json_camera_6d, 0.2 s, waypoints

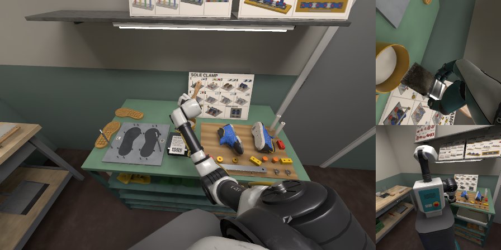R 16 -114 802, 46 -9 88, -83 -40 39, 45, tips 15 16 124, 24 76 125, 7 76 125, -10 43 56, -22 41 51. Base. Head -30 45. Camera 670, 0 -70 -71
{"arm": {"position": [0.016, -0.114, 0.802], "rotation": [-0.317, 0.912, 0.260, -0.828, -0.400, 0.393], "gripper": 0.045, "thumb": [0.015, 0.016, 0.124], "index": [0.024, 0.076, 0.125], "middle": [0.007, 0.076, 0.125], "ring": [-0.010, 0.043, 0.056], "little": [-0.022, 0.041, 0.051]}, "base": [0.000, 0.000, 0.000], "head": [-0.524, 0.785]}

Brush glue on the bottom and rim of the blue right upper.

{"arm": {"position": [0.016, -0.114, 0.802], "rotation": [-0.318, 0.912, 0.259, -0.827, -0.400, 0.394], "gripper": 0.031, "thumb": [0.017, 0.047, 0.116], "index": [0.022, 0.060, 0.122], "middle": [0.006, 0.060, 0.121], "ring": [-0.010, 0.043, 0.056], "little": [-0.022, 0.041, 0.051]}, "base": [0.000, 0.000, 0.000], "head": [-0.522, 0.784]}
